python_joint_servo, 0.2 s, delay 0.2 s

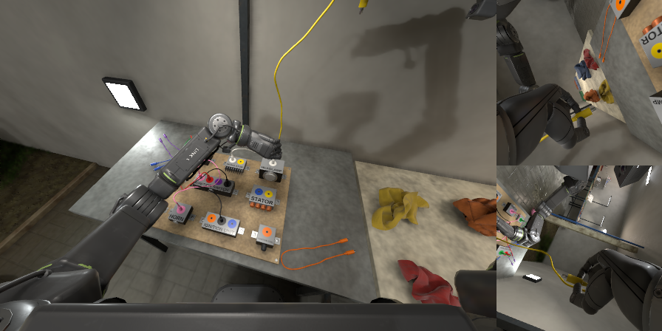R joints 99 54 -53 84 137 -72 -102, 526 -187 596, 73 56 -39, -57 81 11, 1, tips 14 29 90, 16 48 92, 5 38 52, -8 37 47, -18 35 43. L joints 49 15 -45 88 -84 66 56, 522 -99 237, 50 -74 -44, 83 55 2, 1, tips 15 -29 89, 16 -47 91, 6 -38 52, -8 -35 47, -18 -35 43. Torso joints 820. Base. Head 0 50. Camera 132 -1 621, 64 0 -77, 0 -100 0
right.servo_j([1.729, 0.947, -0.923, 1.459, 2.383, -1.250, -1.786])
right.gripper.move(0.001)
right.move_thumb(0.014, 0.029, 0.090)
right.move_index(0.016, 0.048, 0.092)
right.move_middle(0.005, 0.038, 0.052)
right.move_ring(-0.008, 0.037, 0.047)
right.move_little(-0.018, 0.035, 0.043)
left.servo_j([0.854, 0.256, -0.778, 1.538, -1.472, 1.146, 0.975])
left.gripper.move(0.001)
left.move_thumb(0.015, -0.029, 0.089)
left.move_index(0.016, -0.047, 0.091)
left.move_middle(0.006, -0.038, 0.052)
left.move_ring(-0.008, -0.035, 0.047)
left.move_little(-0.018, -0.035, 0.043)
torso.move(0.820)
base.move(0.000, 0.000, 0.000)
head.move(0.001, 0.873)

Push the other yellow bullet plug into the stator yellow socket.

right.servo_j([1.709, 0.966, -0.903, 1.372, 2.392, -1.322, -1.851])
right.gripper.move(0.000)
right.move_thumb(0.015, 0.038, 0.086)
right.move_index(0.017, 0.041, 0.088)
right.move_ring(-0.009, 0.036, 0.046)
left.servo_j([0.854, 0.255, -0.778, 1.537, -1.472, 1.145, 0.975])
left.gripper.move(0.000)
left.move_thumb(0.017, -0.043, 0.081)
left.move_index(0.018, -0.034, 0.082)
head.move(-0.002, 0.874)
